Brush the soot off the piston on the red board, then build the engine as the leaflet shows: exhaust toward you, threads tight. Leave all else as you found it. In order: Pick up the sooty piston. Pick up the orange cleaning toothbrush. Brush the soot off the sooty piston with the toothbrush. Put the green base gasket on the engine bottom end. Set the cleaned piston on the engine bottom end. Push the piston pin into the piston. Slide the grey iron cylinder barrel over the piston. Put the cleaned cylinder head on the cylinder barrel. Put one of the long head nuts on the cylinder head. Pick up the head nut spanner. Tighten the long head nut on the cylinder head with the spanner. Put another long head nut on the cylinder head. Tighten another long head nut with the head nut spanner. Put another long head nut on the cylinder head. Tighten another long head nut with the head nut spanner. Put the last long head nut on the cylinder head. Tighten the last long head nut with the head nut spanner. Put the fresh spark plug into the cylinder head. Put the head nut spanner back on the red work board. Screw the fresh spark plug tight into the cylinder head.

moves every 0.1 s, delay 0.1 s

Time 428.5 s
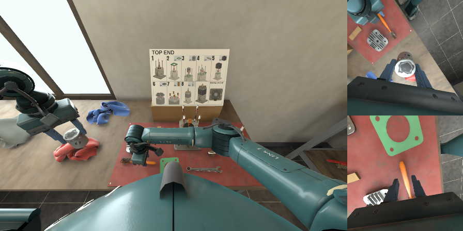C546 R465643308500600500493500400034e540579300 L413586305500600500422500437049e366537248 E500546

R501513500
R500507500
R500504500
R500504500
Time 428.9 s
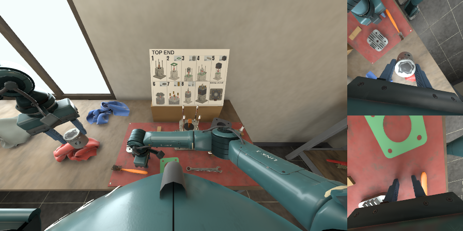C546 R466647308500600500493500400034e540581298 L413586305500600500422500437049e366537248 E500546

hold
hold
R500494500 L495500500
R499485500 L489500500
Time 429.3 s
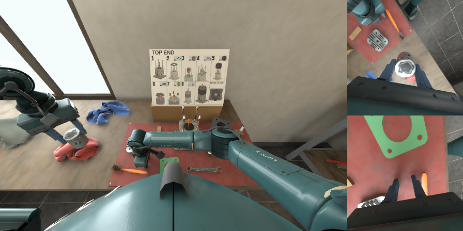C546 R466648308500600500493500400034e540581298 L413586305500600500422500437049e366537248 E500546

R499475499 L487499500
R499471498 L488499500
R496474494500501499500e497494503
R492480490500502499500
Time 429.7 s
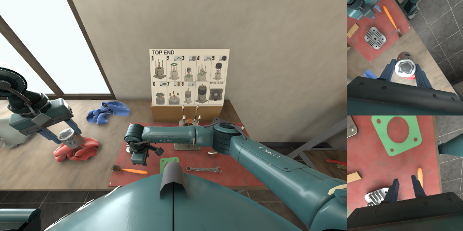C546 R465638307500600500493500400034e540578300 L408586305500600500422500437049e365538245 E500546

R487489482500502499500
R484495478500503500500 L500499500
R485499479
R489500485500502500500
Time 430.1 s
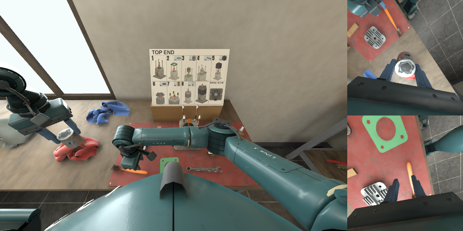C546 R460633300500600500489500401034e536577299 L408586305500600500422500437049e365538245 E500546

R495501492
hold
R500500500
hold
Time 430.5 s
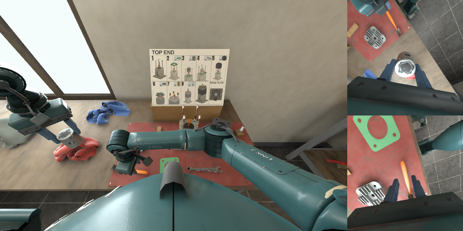C546 R458633297500600500488500401034e533578298 L408586305500600500422500437049e365538245 E500546

hold
hold
hold
R499510500
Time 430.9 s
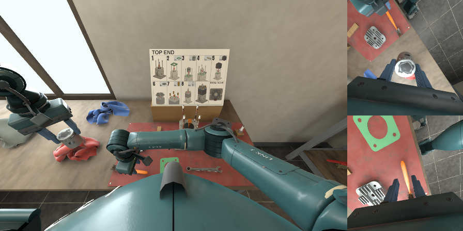C546 R458633297500600500488500401034e533578298 L408586305500600500422500437049e365538245 E500546

R498521500
R497527499
R498526500
R499522500
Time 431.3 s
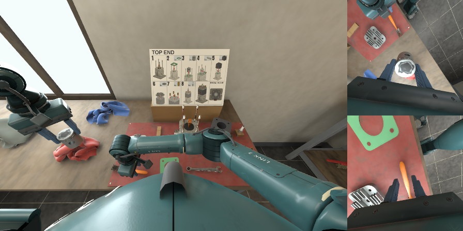C546 R457642297500600500488500401034e532580296 L408586305500600500422500437049e365538245 E500546

R500515500
R500509500
R500506500
hold
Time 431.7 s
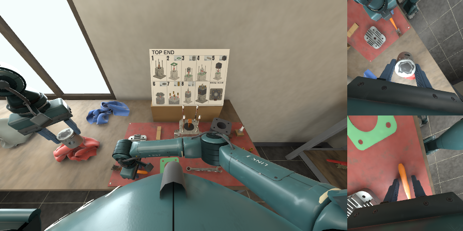C546 R456648297500600500488500401034e531582294 L408586305500600500422500437049e365538245 E500546

R500502500
hold
hold
R500502500500501500466
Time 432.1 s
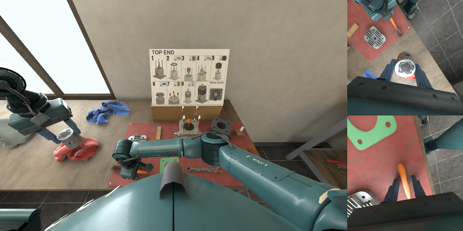C546 R456648297500600500488500401034e531582294 L408586305500600500422500437049e365538245 E500546

hold
hold
hold
hold
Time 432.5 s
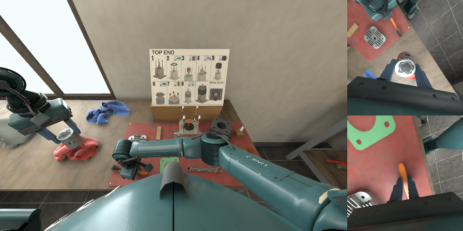C546 R456648297500600500488500401014e531582294 L408586305500600500422500437049e365538245 E500546

hold
hold
hold
R501493501
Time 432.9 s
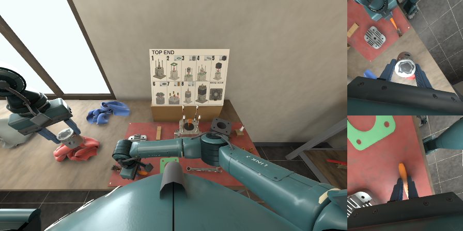C546 R456648297500600500488500401013e531582294 L408586305500600500422500437049e365538245 E500546

R501482501 L500500500500500499500
R500467501 L505499500500498497500
R501460500500499501500 L511499500500496494500
R502464501500499504500e511492509 L519498501500494490500
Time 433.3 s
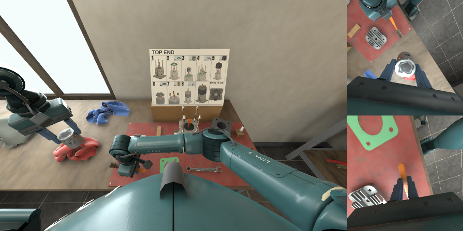C546 R457638297500600500488500401013e532580296 L409586305503600500424502435049e365538244 E500546

R504473501500499507500e518498507 L525498500499492486500
R508485503500499511500 L533498500498490481500
R510493503500499516500 L540497500497488476500
R514498504500499521500 L548495500494485472500
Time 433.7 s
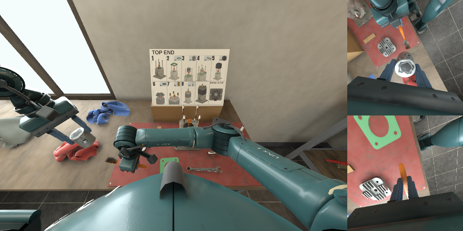C546 R459629298487599500489499401013e539578300 L421586306526597500435517426049e365538244 E500546

R516499505501498525500 L554494500492484468500
R520499506501497530500 L561493501489483463500
R523497507501497535500 L565491501486483461500
R526496507501497539500 L564490500483485461500e501505514
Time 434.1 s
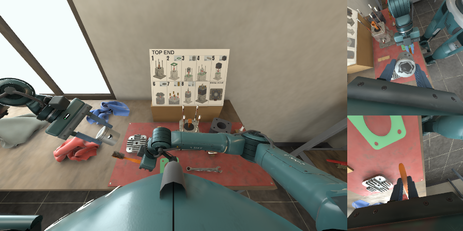C546 R466628300450587500493496400013e565585297 L445583306567574500467531411049e365539244 E500546

R528494506502497541500 L558490500483488464500e503505519
R525494506503498534500 L543493501486492472500
R519495506502500525500e533500475 L530495501490495480500
R515497505501500521500e519510472 L524496501491497484500
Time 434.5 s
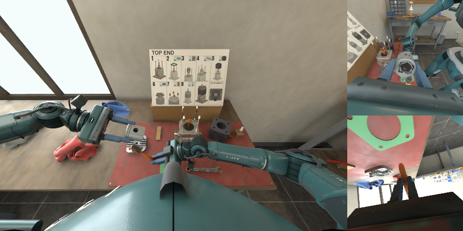C546 R477625302414550499499496400013e594589281 L466580306593536500493519402049e366542251 E500546

R515497505501499521500e509524459 L524495500491498484500
R518496505502499522500e500531449 L526495500491498483500
R518495504502500522500e493529451 L526496500492498484500
R516496502502500520500e490522463 L525497500493499487500
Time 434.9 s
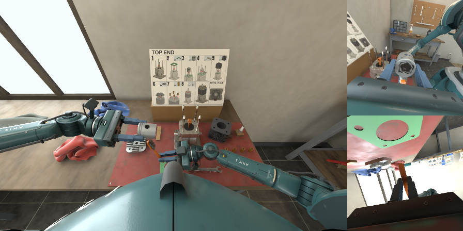C546 R484624305402522499500497400013e599596266 L477578306599513500499507400049e369547258 E500546

R511496502502500516500 L529500499494500490500
R505497502502500510500 L536503499497500494500
R497498501501500506500 L537505499e518517527
R489500500 L530504500e515512522
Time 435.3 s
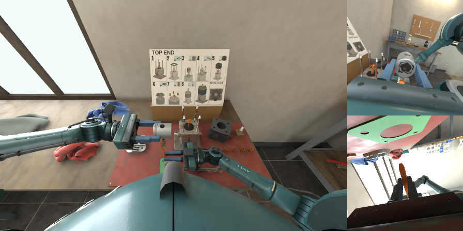C546 R488622306400502500500500400013e595603254 L491578306600500500500500400049e374555267 E500546

R487500500500500501500 L519502500500500500500e510507514
R492500500 L508501499
hold
hold
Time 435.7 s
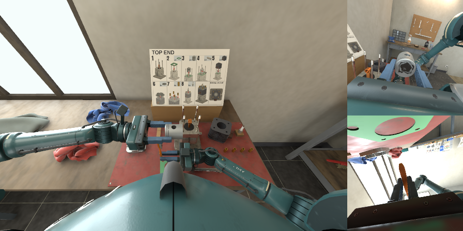C546 R484622306400500500500500400013e592605255 L497579306600500500500500400049e378558274 E500546

hold
hold
hold
hold
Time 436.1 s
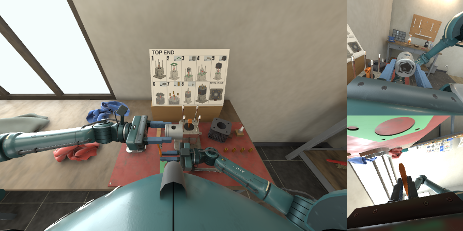C546 R484622306400500500500500400013e592605255 L497579306600500500500500400049e378558274 E500546

R500491500
R500481500
R500471500
R500467500
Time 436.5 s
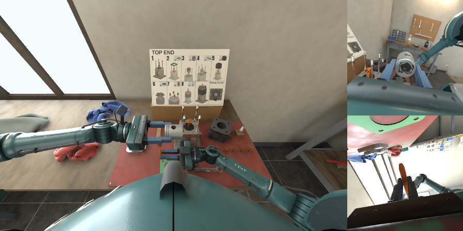C546 R484617306400501500500500400013e593604256 L497579306600500500500500400049e378558274 E500546

R500470500
R500478500
R500488500
R500496500
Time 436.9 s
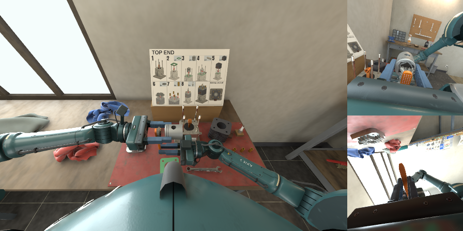C546 R484606306400501500500500400013e598600259 L497579306600500500500500400049e378558274 E500546

hold
hold
hold
R503500500
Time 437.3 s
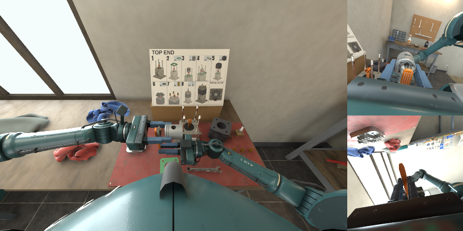C546 R484606306400501500500500400013e598600259 L497579306600500500500500400049e378558274 E500546

R506500500500500501500
R508499501
R508499501500500501500
R508499500
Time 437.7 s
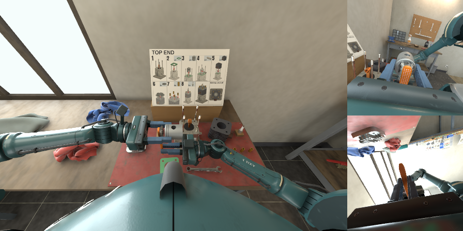C546 R486605306400500500500500400013e599600258 L497579306600500500500500400049e378558274 E500546

R507499500500500501500
R504498502
R503497504 L499500501
R502498506
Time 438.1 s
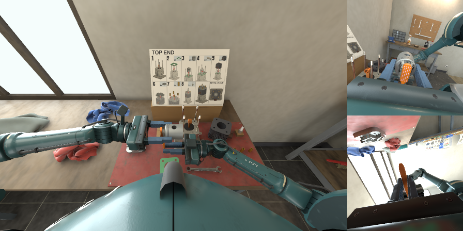C546 R488605306400500500500500400013e600599257 L498579306600500500500501400049e378559274 E500546

R502502507
R501506505
R501508500
R501508496
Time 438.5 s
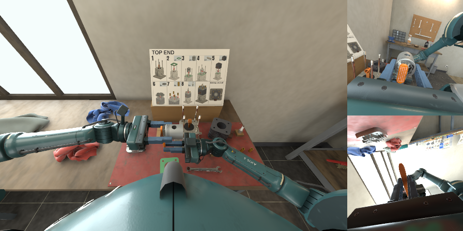C546 R488606308400499500500500400013e599599258 L498579306600500500500500400049e378559274 E500546

R501505493
R501501492
R501497492
R501494494
